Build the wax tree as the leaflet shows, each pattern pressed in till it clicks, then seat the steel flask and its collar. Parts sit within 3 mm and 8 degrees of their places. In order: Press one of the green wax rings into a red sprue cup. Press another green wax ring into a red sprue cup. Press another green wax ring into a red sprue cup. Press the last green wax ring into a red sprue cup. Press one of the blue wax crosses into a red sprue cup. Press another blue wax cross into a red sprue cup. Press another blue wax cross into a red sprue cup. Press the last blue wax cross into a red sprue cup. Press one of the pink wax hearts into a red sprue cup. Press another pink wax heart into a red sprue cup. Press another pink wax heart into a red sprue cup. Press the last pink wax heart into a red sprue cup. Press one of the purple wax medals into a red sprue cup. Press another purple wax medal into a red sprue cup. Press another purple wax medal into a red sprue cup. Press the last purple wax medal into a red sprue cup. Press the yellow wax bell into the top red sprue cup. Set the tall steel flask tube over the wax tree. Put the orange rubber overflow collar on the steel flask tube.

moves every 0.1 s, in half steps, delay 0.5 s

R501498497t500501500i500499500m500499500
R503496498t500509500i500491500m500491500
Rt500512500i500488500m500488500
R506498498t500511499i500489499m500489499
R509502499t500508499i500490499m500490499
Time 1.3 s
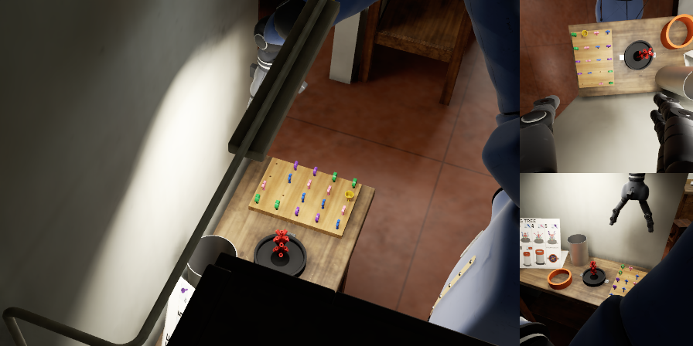C551 R509838566500600500450500413152t500408677i515590678m485590678e612734606

R513506501500498500500t500507500i500489500m500489500
R516510502498498501500t500506500i500488500m500488500
R516512502498496501500t500506500i500488500m500488500
R518514502497494502500t500507500i500488500m500488500
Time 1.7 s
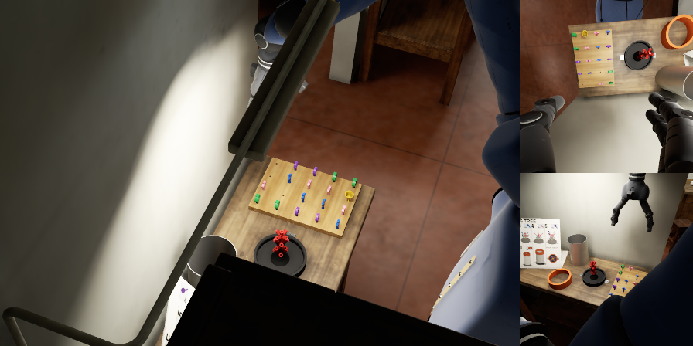C551 R509838566500600500450500413139t500418677i515580679m485580679e612734607

R521518503494492502500t500508500i500488500m500488500
R522518505492492503500t500508500i500488500m500488500
R523520506491488504500t500509500i500488500m500488500
R523522506491484504500t500509500i500488500m500488500
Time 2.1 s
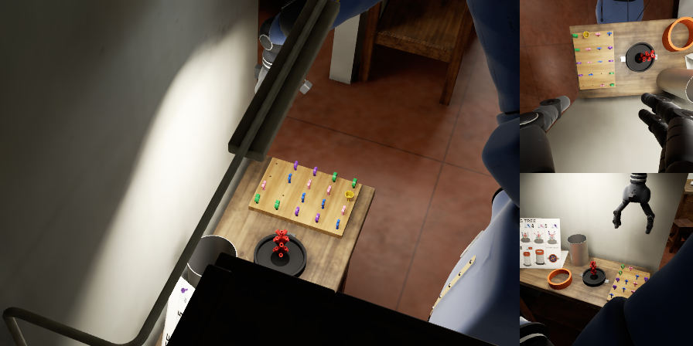C551 R512840567500600499451499413117t500427677i515567678m485567678e614735609

R524522508489482505500t500510500i500488500m500488500
R526522507486482507500t500510500i500488500m500488500e545538547
R529524507484482508500t500510500i500488500m500488500
R530526509487480509500t500511500i500488500m500488500
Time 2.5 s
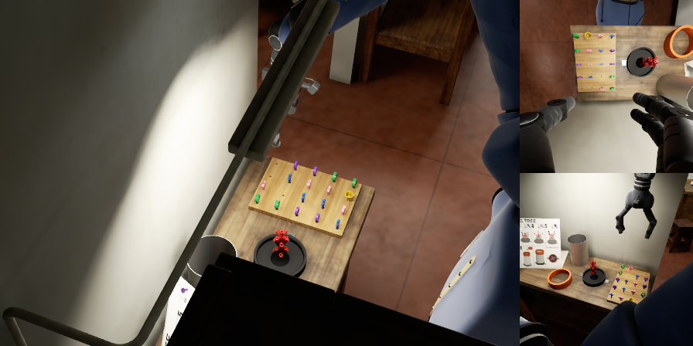C551 R516844568498600495457494410094t500436677i515552678m485552678e619739615

R527526508487480509500t500512500i500488500m500488500
R526526507487480509500t500512500i500488500m500488500
R527526508485480510500t500512500i500488500m500488500
R529524507486480512500t500512500i500495500m500495500
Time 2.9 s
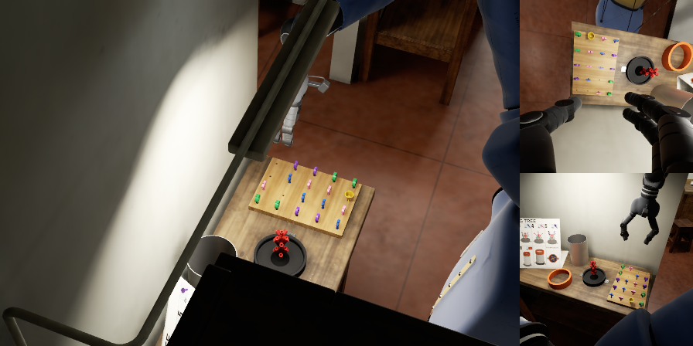C551 R521850570495599485470484406068t500448677i515538678m485538678e627746623

R529526507486482512500t500512500i500495500m500495500
R527526508486482512500t500513500e553548532
R527526508487480513500t500503499i500496499m500496499
R529524507487480513500t500511496i500490497m500490497
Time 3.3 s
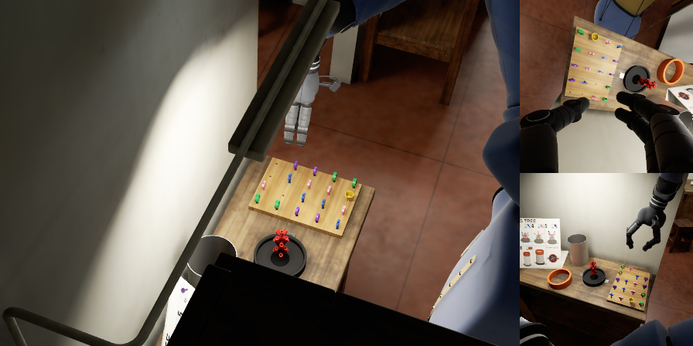C551 R527856572492596474485474405040t500462677i515524678m485524678e637755633

R529526507487482513500t500503499i500498499m500498499
R528528510487482513500t500512497i500493498m500493498
R527528508488482515500t500499502i500505502m500505502
R529526507488482515500t500501500i500499500m500499500e549576527
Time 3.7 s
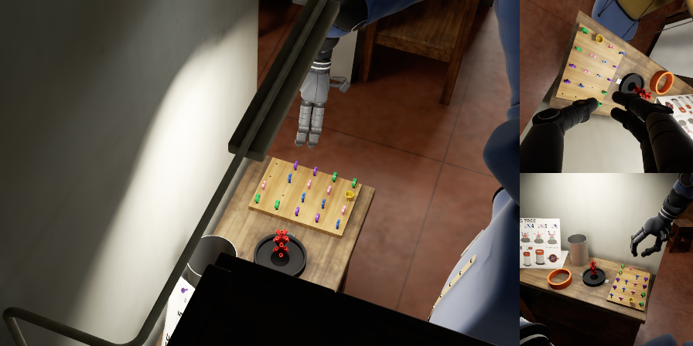C551 R533862574488592463501463407019t500477677i515518678m485518678e647766640

R529524507488484515500t500496503i500506502m500505502e551580526
R527528508488484515500
R526526507488484515500t500498501
R525524505490486514500m500502500
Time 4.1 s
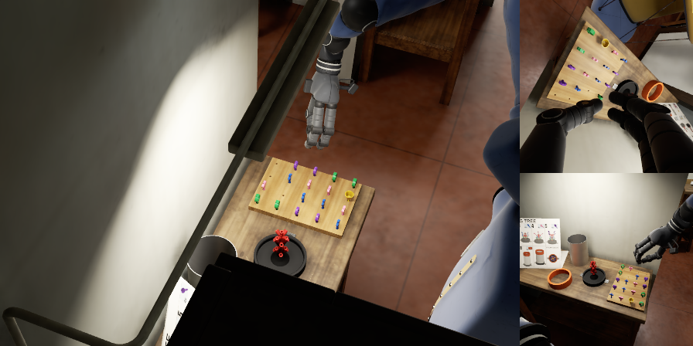C551 R539868576485587453518456412005t500485674i515512676m485512676e658776646

R524522508493488512500
R523522506495490511500
R522520505496494508500e532546505
R521520503496496505500e530546506
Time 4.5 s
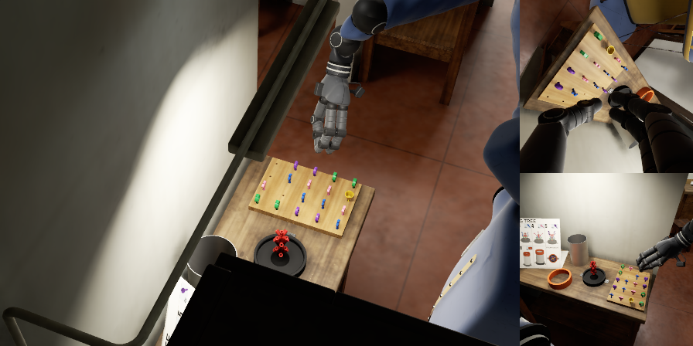C551 R544874578482581444534452419013t500481677i515517678m485516678e669790651

R517516503498496504500e522534505
R514514503
R513512501
R512510500500500500500
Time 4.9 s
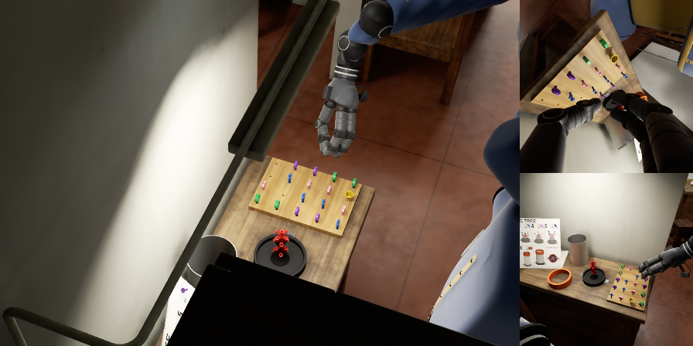C551 R549879580480576438545451425014t500481676i515518678m485517678e677799652

R507508500
R503506501
hold
R501498497
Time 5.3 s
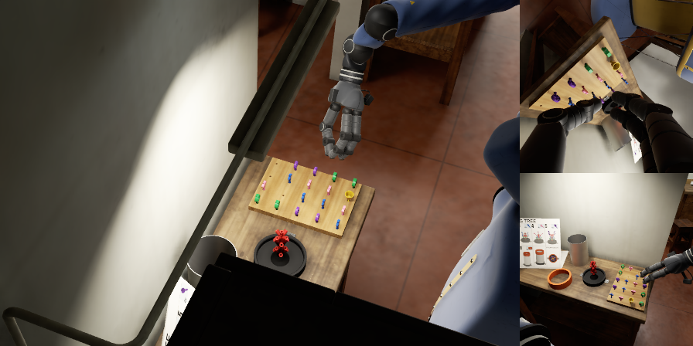C551 R553883581480574436548451427014t500481676i515518678m485517678e681806653

hold
hold
hold
hold
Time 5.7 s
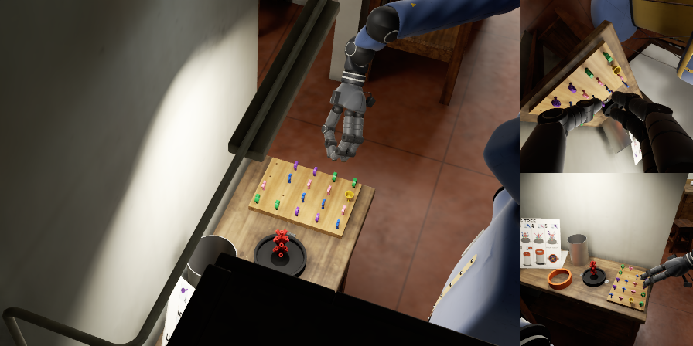C551 R554885582480574436548451427014t500481676i515518678m485517678e683807653

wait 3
R501496494
hold
hold
R501496497
hold
hold
R499500496
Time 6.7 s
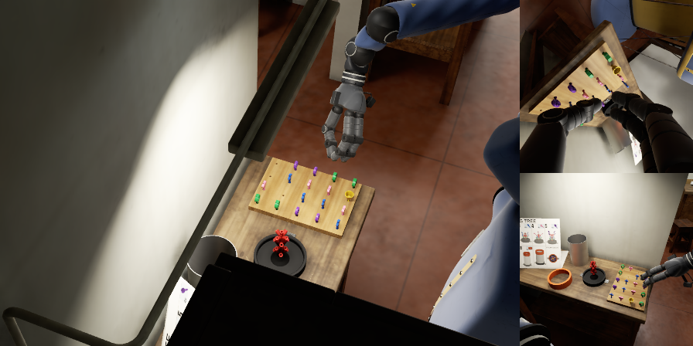C551 R554885582480574436548451427014t500481676i515518678m485517678e683807653

R499504496
R499518496
R499534498
R499546498
R498550497e493514504
R499542496e494508502
R502526496
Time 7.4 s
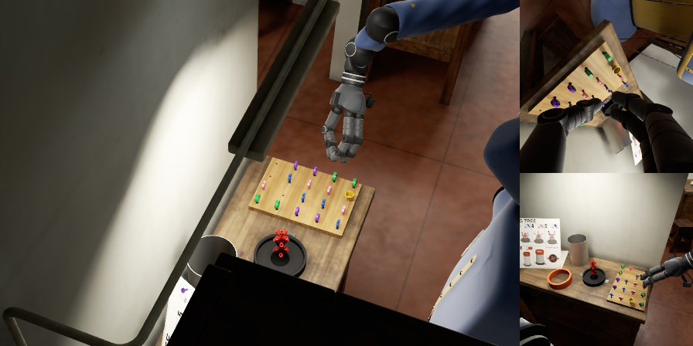C551 R554885581480574436548451427014t500481676i515518678m485517678e682807653

R501510497
hold
hold
hold
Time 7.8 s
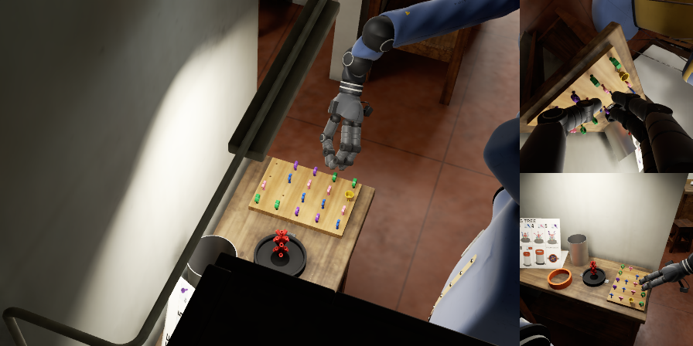C551 R553895581480574436548450427014t500481676i515518678m485517678e680810654

hold
R502506496
R502516496500502500500e508524504
R501522497
R502524499500502500500
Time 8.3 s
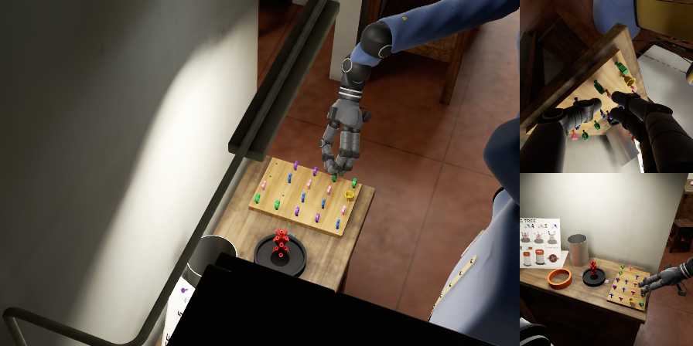C551 R553898581480574436548451427014t500481676i515518678m485517678e680810654

R501520497
R501518497
R501510497
hold
hold
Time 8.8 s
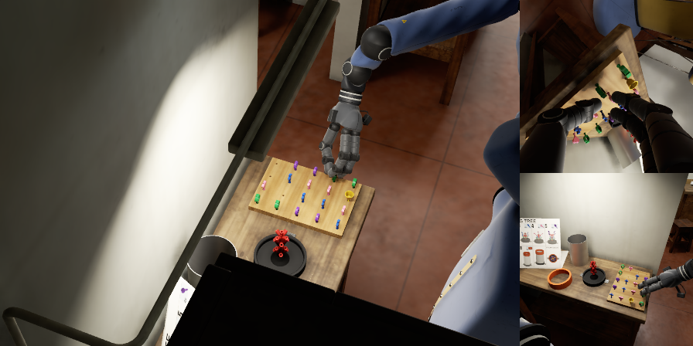C551 R553902581479574436547450427014t500481676i515518678m485517678e679813655

hold
Rt500505500i500494500m500495500
hold
Rt500505500m500495500
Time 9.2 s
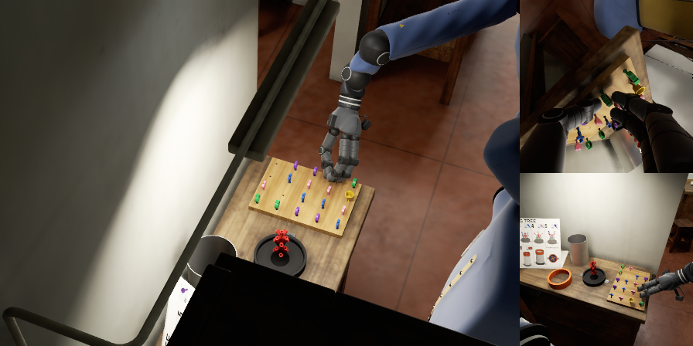C551 R553906581479574436547450427014t500481676i515518678m485517678e679815655

Rt500505500i500494500m500495500
Rt500505500i500494500m500495500
Rt500505500m500495500
R501490497t500505498i500495498m500496498
R501476497t500515493i500487494m500488495
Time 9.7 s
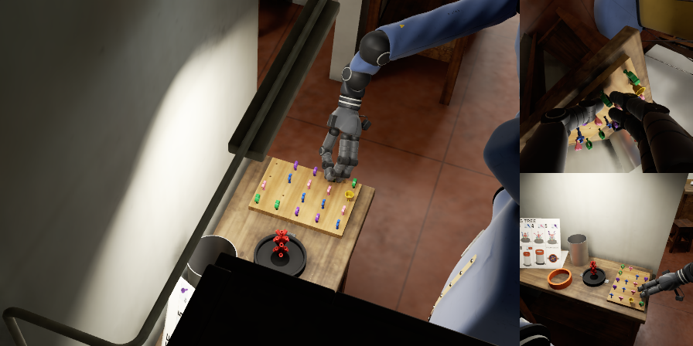C551 R553906581479574436547450427006t500485676i515513678m485514678e679815655

R500458493t500524487i500480490m500482491
R497444485t500525485i500478489m500481491
R492442467504498499500
R486446439509496499500t500523486
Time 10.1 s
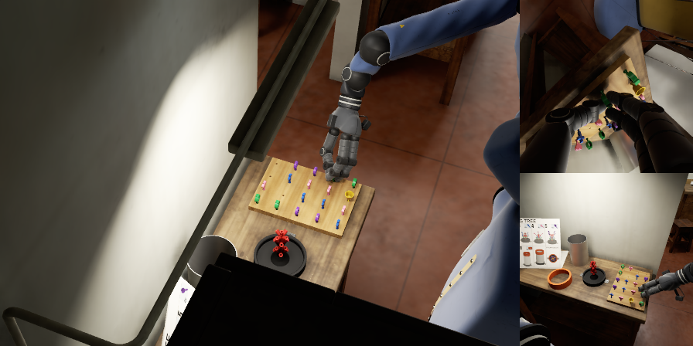C551 R553906581479574436547450427000t500490677i515508679m485508678e679815655

R482456418517492496500
R478466409524486493500
R477472407529484493500
R480476412527484494500
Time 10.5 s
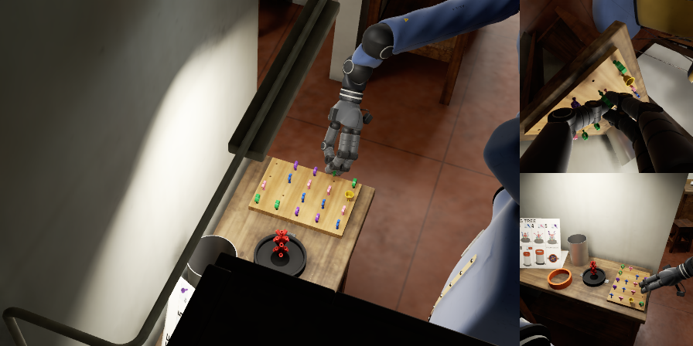C551 R553897580479574437547451426000t500495674i515506677m485503676e680813655

R484478417526484492500
R484478422526484492500
R484480424525486491500e373418449
R484480424523486492500e376420438
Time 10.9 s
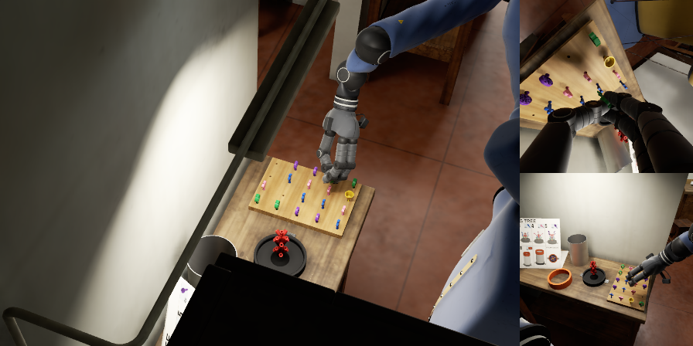C551 R549889563486583447551460424000t500495674i515504677m485503676e665803654

R482480426522484490500e378426432
R483480427522484490500e379430422
R483482427521484488500t500517490i500485492m500488494e381434411
R483482427521486488500t500512494i500489495m500492496
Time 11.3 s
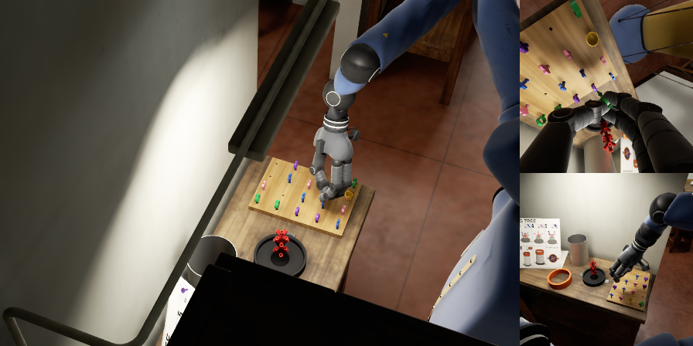C551 R546885547495593463558472423000t500495674i515504677m485503676e637787648

R479488428521486488500t500508496i500493497m500495498
R474494431521484488500
R469500434520484487500t500509496e394460383
R460510440520484487500i500492496m500493497
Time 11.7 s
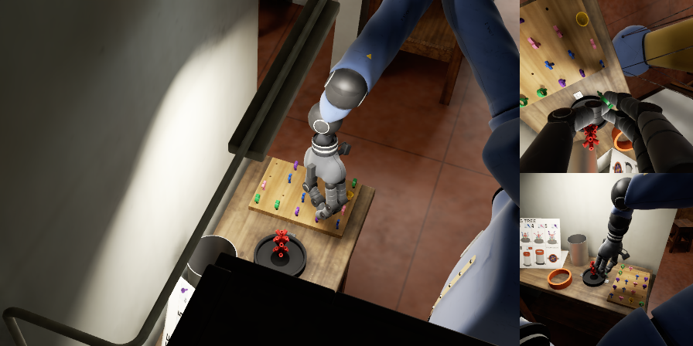C551 R542882532505598479565481426000t500495674i515504677m485503676e609769633

R451520448520486487500t500510495
R446530451520486487500t500512494i500490495m500492496
R436538454518486488500t500514493i500489495m500490496
R434544458515488490500t500516491i500486493m500488494e416516380
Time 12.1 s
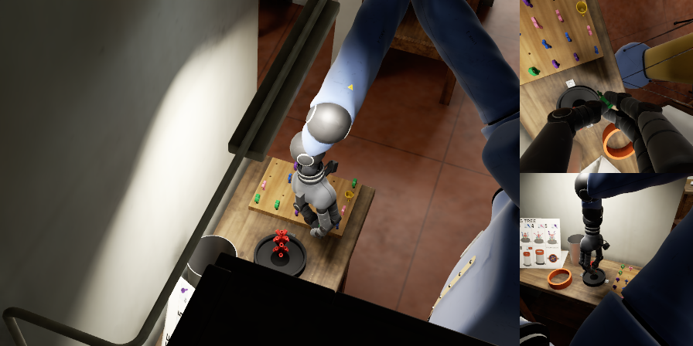C551 R537880518516599496571486431000t500494675i515504677m485504676e585757611

R441544469508494494500t500518490i500485493m500487494e439522415
R458538484504498499500t500520488i500483491m500485492
R479530502t500523486i500481490m500483491
R495522511
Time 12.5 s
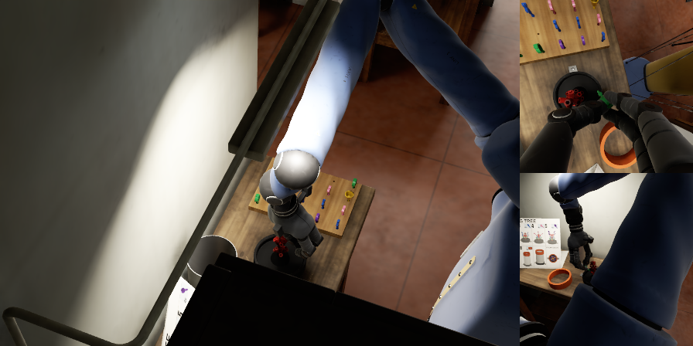C551 R527885508526596512577487437000t500494675i515504677m485504676e563753584

R500514512t500522487
R501508509
R501504504
R501502502
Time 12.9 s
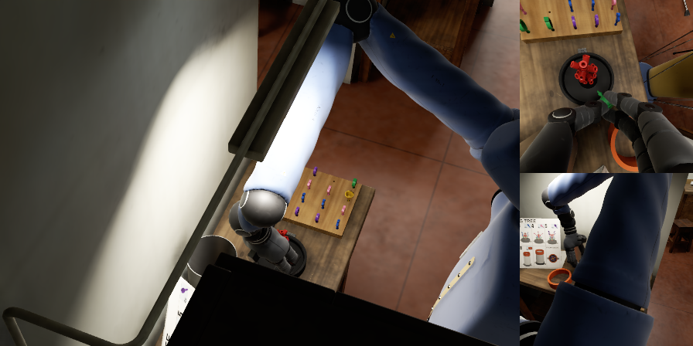C551 R515894503530594518579487440000t500495674i515504677m485503676e549758565

R501502502
hold
hold
hold
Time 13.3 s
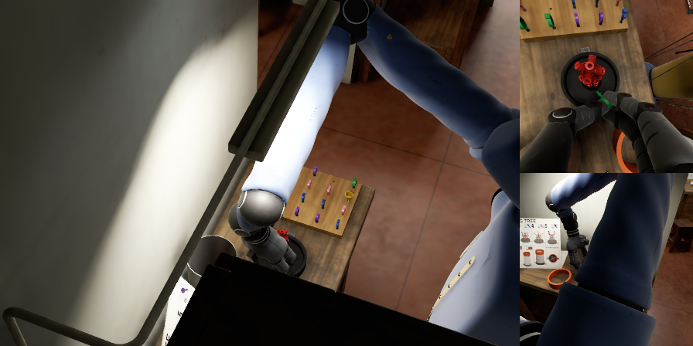C551 R515898505529594518579487440000t500495674i515504677m485503676e548760566

hold
hold
hold
R502498503494508492500
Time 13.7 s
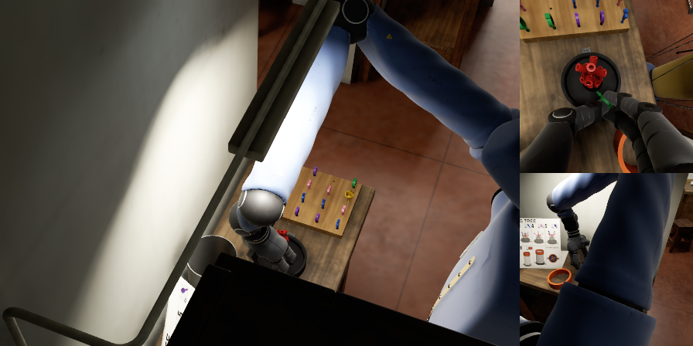C551 R515898506529594518579488440000t500495674i515504677m485503676e548760567

R503498508488516486500
R500502512491514489500
R501506509t500518490i500485493m500487494
R503508508t500512494i500489495m500492496
R502506506t500508496i500493497m500495498
R501504504
hold
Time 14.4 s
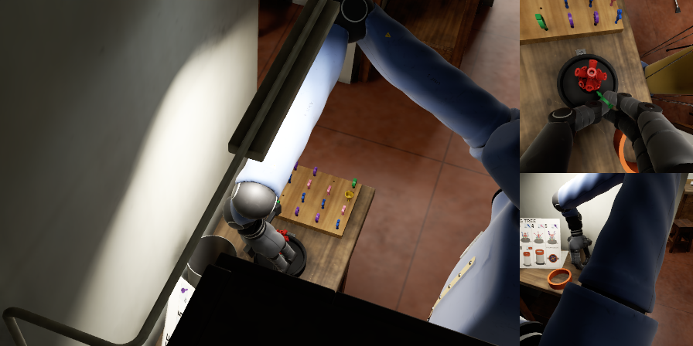C551 R515898507535593511573480435000t500495674i515504677m485503676e548763571

Ri500492496
Rt500510495m500493497
Rt500511495i500491496m500492497
R501502502
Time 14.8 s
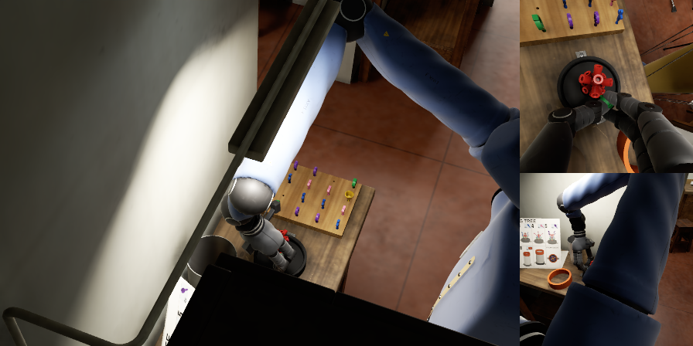C551 R516900509536593510573479435000t500495674i515504677m485504676e549765574

R501506509t500512494i500490495m500492496
R500508512t500512494i500489495m500491496
R500510512t500514492i500486493m500488494
R502510511t500516491i500483492m500486493
Rt500518489i500481491m500484492
R502504503t500520488i500479490m500482491
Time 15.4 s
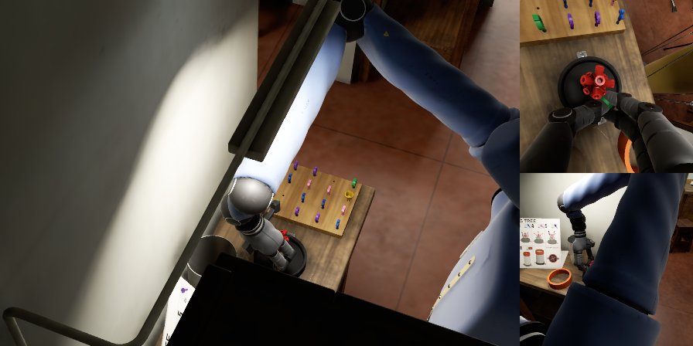C551 R516900510536593510573479435000t500495675i515504677m485504676e549766574

R503500498i500478490
R502496496
R504496495
R502496496t500521487
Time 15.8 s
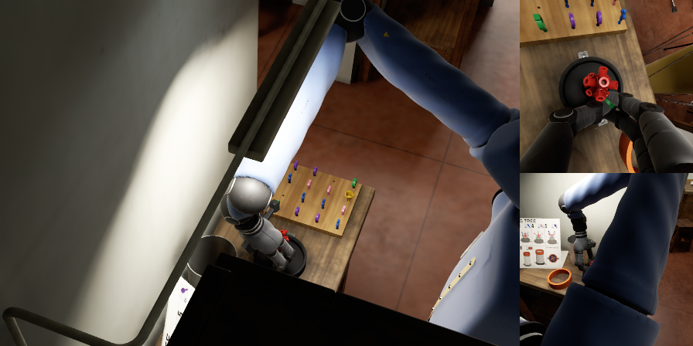C551 R515901511536593510573479435000t500497674i515506677m485504676e549766575

hold
hold
Rt500511494i500489495m500491496
Rt500501500i500499500m500499500
Rt500499500i500502500m500501500
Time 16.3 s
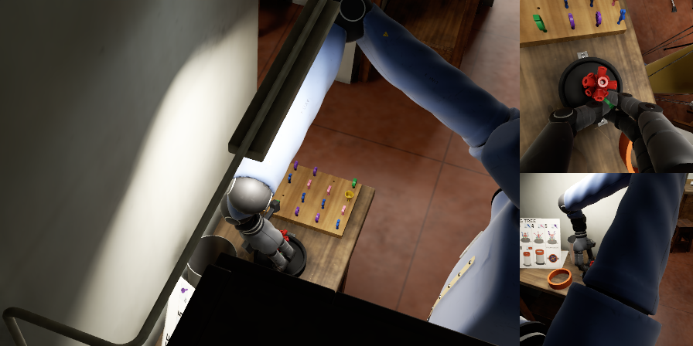C551 R515901510536593510573479434000t500497674i515505677m485504676e549766575

Rt500497500i500503500m500503500
Rt500496499i500504499m500503499
Rt500492501i500508500m500506500
Rt500489502i500509500m500507501
Rt500487503i500509501m500507502
Rt500487503i500507501
Rt500491503i500503501
R502492492t500499501i500499500
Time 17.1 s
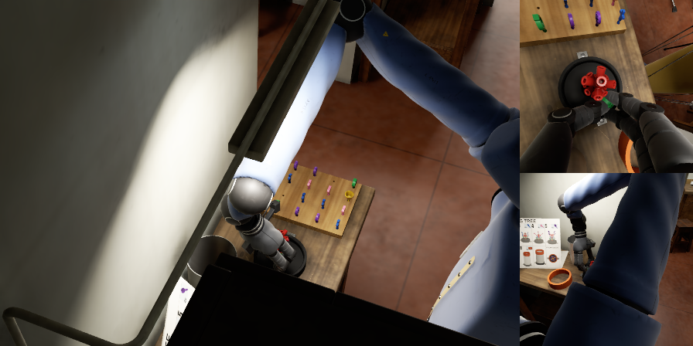C551 R516901510536593510573479435000t500495674i515507677m485506676e548766575

R501482483t500504500
R502468474i500497500e503482483
R510456472e510474486
R530448480497502502500i500499500e527472516
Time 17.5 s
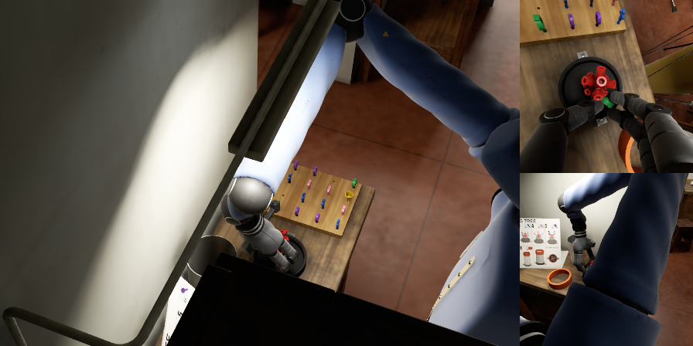C551 R515901510536593510573479435010t500482676i515516678m485513677e549766575

R554442498492506506500t500502499
R568444515488510510500e577470591
R569454524484512513500t500501500e590480608
R565460526480514513500e599498621
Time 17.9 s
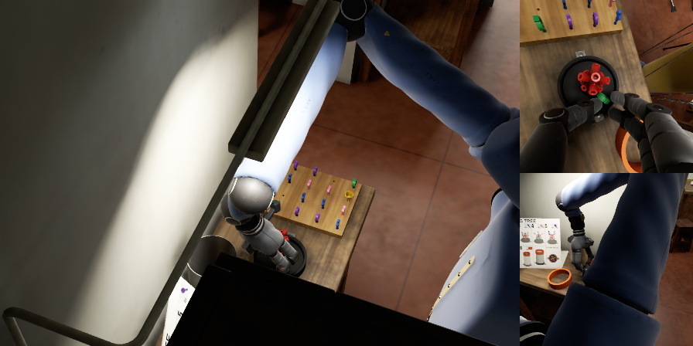C551 R516897508536593510573479434010t500482677i515516678m485514678e549764573

R560470532478514514500
R554480541478514514500
R551488548479514512500
R544496552479514512500e616548618
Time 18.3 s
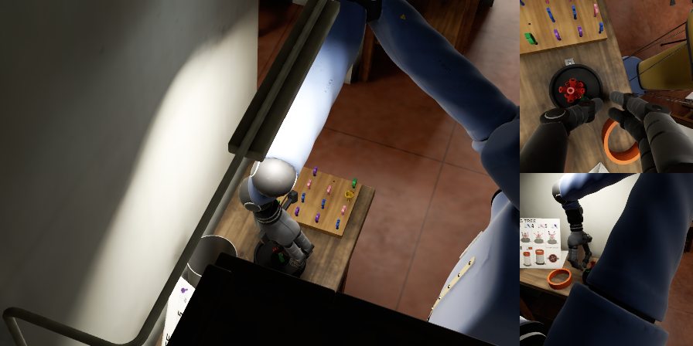C551 R525886507532595505571480433008t500484676i515514678m485514678e560757583

R536506555479514512500e616556608
R532512560479514512500e623566603
R531514561479512512500e628574596
R528514561479512512500e630576584
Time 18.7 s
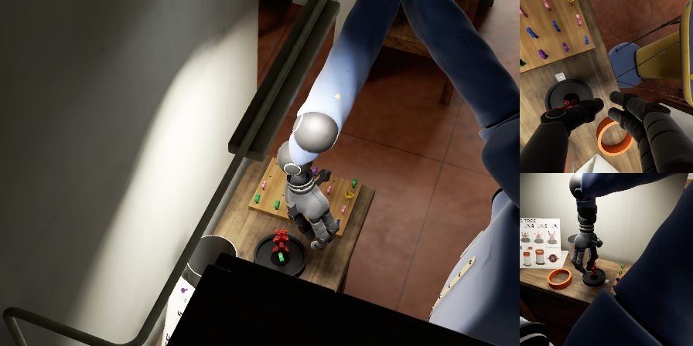C551 R537880514520597489567478429007t500484677i515514678m485514678e581758608

R527516559478514510500e633580575
R527516559478514510500
R528516561478512510500
R528516561478512510500
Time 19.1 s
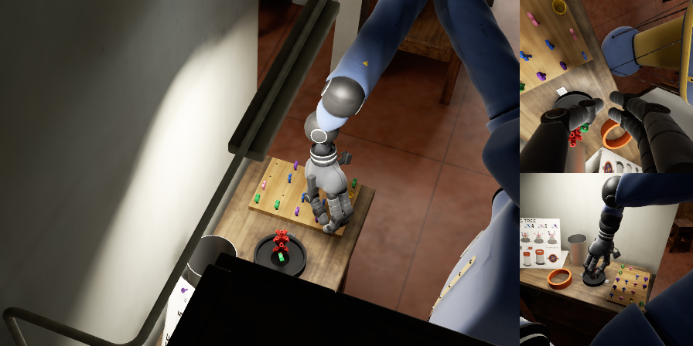C551 R545881526510596472562472426007t500484677i515514678m485514678e606769631

R529516562478512510500
R531518566475514509500e649584519
R530518567475514509500
R530520571475512509500
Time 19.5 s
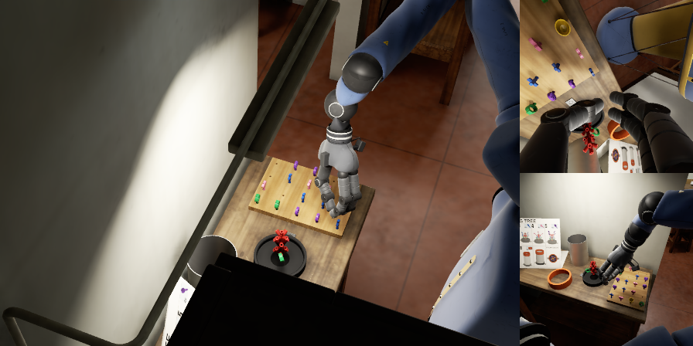C551 R551884539499590456557465426007t500484677i515514678m485514678e634785647

R535524578477510508500
R533524579482508505500
R531526568489506502500
R522524548496502501500
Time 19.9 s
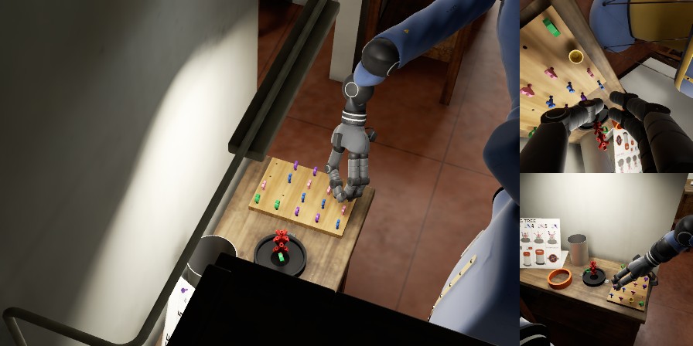C551 R557888552488580442553456428007t500484677i515514678m485514678e664803655

R512522526
R504520509
hold
hold
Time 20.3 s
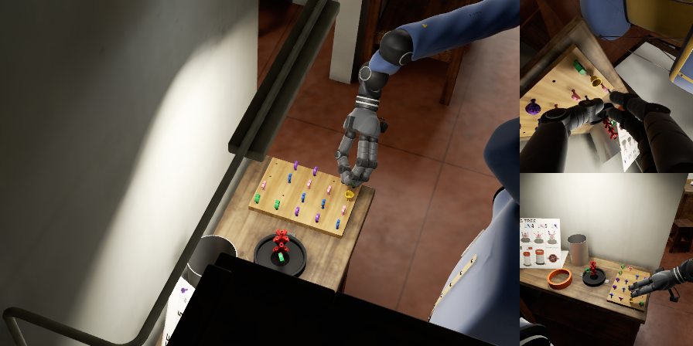C551 R563893569479568430550447432007t500484677i515514678m485514678e691819653

hold
hold
R501498497
hold
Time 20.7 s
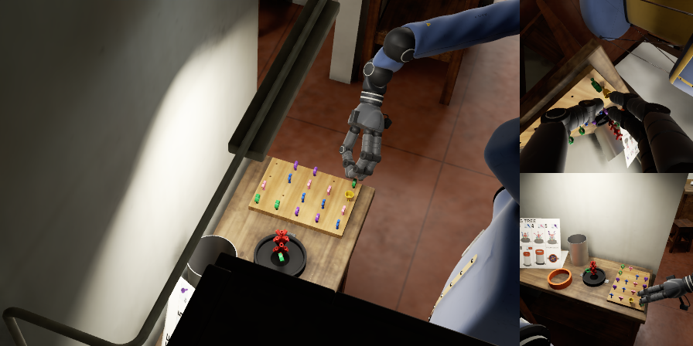C551 R566898576478566429550445433007t500484677i515514678m485514678e696823652

hold
R501506497501502502500t500498500i500502500m500502500
R501516497501504502500t500497500i500503500m500504500e511502498
R502522499
R501522497500502500500
R501522497
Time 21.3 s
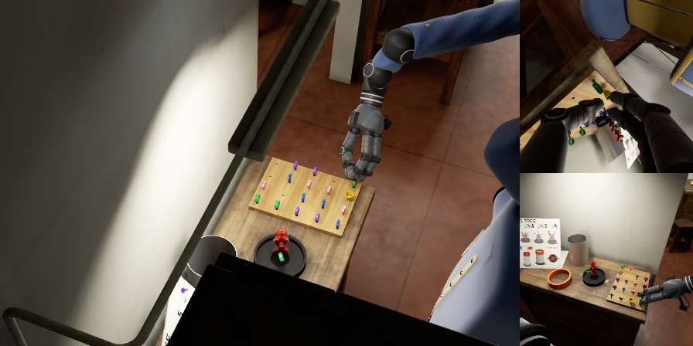C551 R566898576478567429550445433007t500484677i515514678m485514678e696823652

R501520497
hold
R501502497
hold
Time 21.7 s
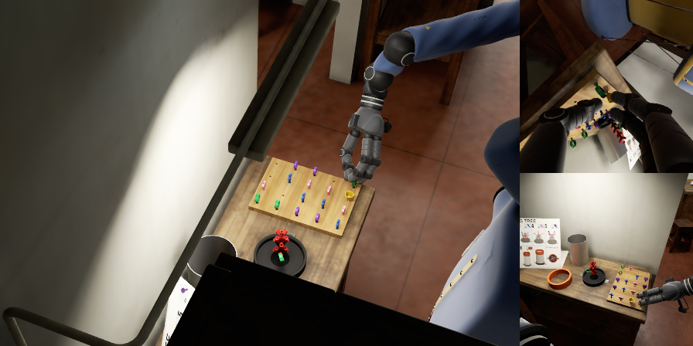C551 R566902576476567430549446432012t500482677i515517678m485517678e697823652

hold
Rt500505500i500496500m500496500
Ri500495500
Rt500505500m500496500
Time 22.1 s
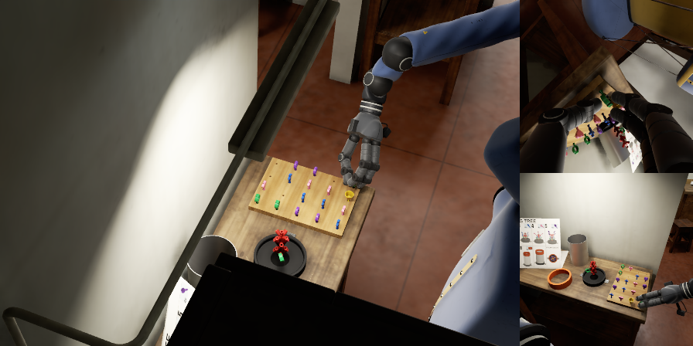C551 R566906576476567430549446432014t500481677i515517678m485518678e696824652

Rt500505500i500495500m500496500
Rt500505500i500495500m500496500
Rt500505500i500495500m500496500
R501494497i500496500m500495500
R501482497t500501500i500499500m500499500
R499466498t500510495i500492496m500493497
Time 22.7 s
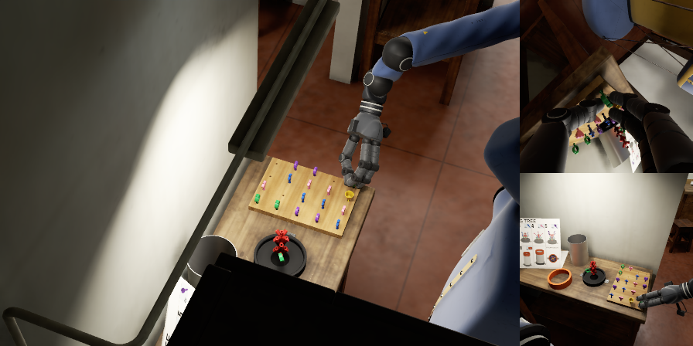C551 R566906576476567430549446432005t500486677i515513678m485514678e696824652

R491450494t500518490i500486493m500488494
R478440488501502497500t500515492i500488494m500491495
R451446477502506489500t500514493i500488495m500492496e447464514
R425454470505512482500t500515492i500487494m500491496
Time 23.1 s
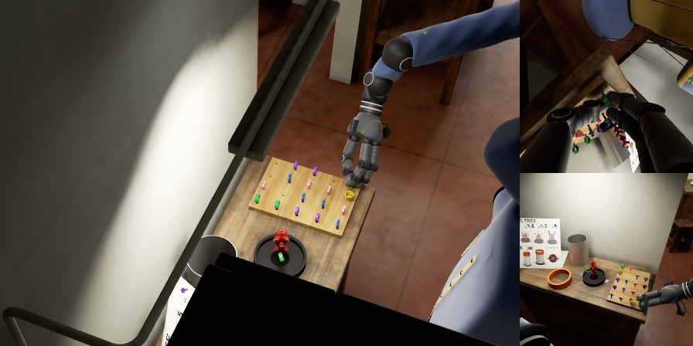C551 R566906576476567430549446432000t500491677i515509678m485510678e696824652

R406466463507518471500t500516492e375458520
R401472460509526463500t500517491i500485493m500489495e355478516
R405478457511530459500t500519490i500484493m500488495e345486509
R408478458514530462500t500521488i500482491m500486493
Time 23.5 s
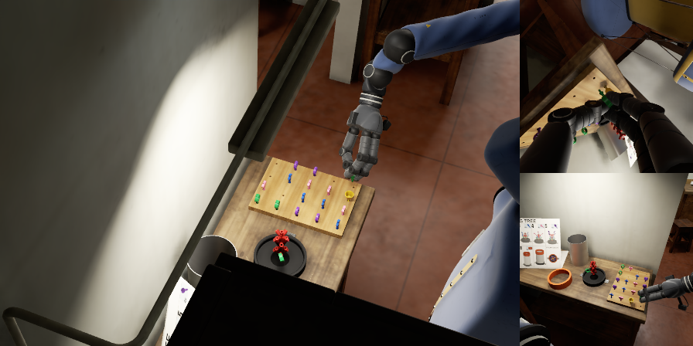C551 R564897576476567430548446431000t500494675i515507677m485505676e695822652

R413480455513530465500t500523486i500480490m500485492
R417484447516532466500t500523486m500484492
R422492439516534466500e352452464
R431498428517534467500e356456456
